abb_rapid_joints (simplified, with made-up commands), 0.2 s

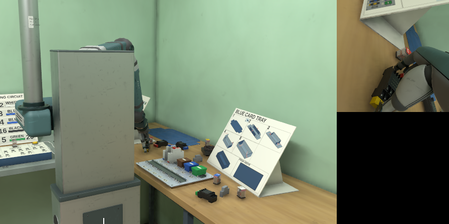R joints 51 73 87 -23 -19, 456 -480 22, -7 -21 -97, 81 -59 7, 65, tips 15 -8 124, 15 101 125, 6 43 74. Torso joints 792. Base. Camera -1122 359 556, 84 -52 -19, -52 -85 2
MoveAbsJ [50.8,72.7,87.4,-22.7,-18.5], v10, fine, tool0;
g_MoveTo 65.0;
Set_thumb [14.7,-7.7,124.4];
Set_index [14.9,101.2,125.2];
Set_middle [6.3,43.5,74.2];
Set_torso [791.6];
Set_base [0.0,0.0,0.0];

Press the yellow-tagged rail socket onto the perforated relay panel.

g_MoveTo 56.8;
Set_thumb [14.7,-3.8,124.3];
Set_index [14.9,92.4,125.1];
Set_middle [6.3,43.7,73.5];
